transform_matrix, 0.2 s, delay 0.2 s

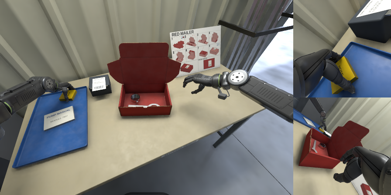R 579 -214 918, 23 35 -91, 50 75 42, 39, tips 13 13 104, 17 65 105, 3 65 105, -10 66 102, -23 68 92. L 650 469 803, 2 1 -100, -100 -6 -2, 81, tips 12 10 103, 18 -88 105, 4 -87 106, -11 -92 101, -23 -85 87. Base. Head 0 47. Camera 131 -1 1335, 68 0 -73, 0 -100 0
right matrix: -0.832 0.503 0.235 0.579 0.555 0.755 0.349 -0.214 -0.002 0.421 -0.907 0.918; gripper: 0.039; thumb: 0.013 0.013 0.104; index: 0.017 0.065 0.105; middle: 0.003 0.065 0.105; ring: -0.010 0.066 0.102; little: -0.023 0.068 0.092
left matrix: 0.060 -0.998 0.023 0.650 -0.998 -0.059 0.008 0.469 -0.006 -0.023 -1.000 0.803; gripper: 0.081; thumb: 0.012 0.010 0.103; index: 0.018 -0.088 0.105; middle: 0.004 -0.087 0.106; ring: -0.011 -0.092 0.101; little: -0.023 -0.085 0.087
base: 0.000 0.000 0.000
head: 0.002 0.822

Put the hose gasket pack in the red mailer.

right matrix: -0.832 0.504 0.234 0.580 0.555 0.755 0.348 -0.213 -0.002 0.419 -0.908 0.917
left matrix: 0.059 -0.998 0.002 0.649 -0.998 -0.059 0.000 0.468 0.001 -0.002 -1.000 0.797; gripper: 0.074; thumb: 0.012 0.005 0.104; index: 0.018 -0.083 0.106; middle: 0.004 -0.084 0.105; ring: -0.011 -0.086 0.102; little: -0.023 -0.080 0.090
head: -0.001 0.822
